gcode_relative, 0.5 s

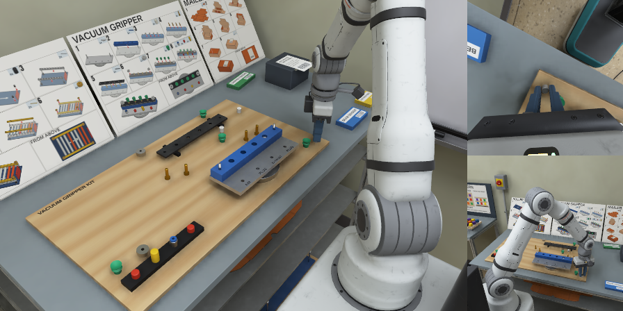R 384 -340 35, 0 0 -100, -52 85 0, 16. Base. Camera -35 549 680, 50 -62 -60, -78 -63 1

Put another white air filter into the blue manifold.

G91 G1 X0.3 Y1.4 Z18.8 A0.0 B0.0 C-3.0 S0.2
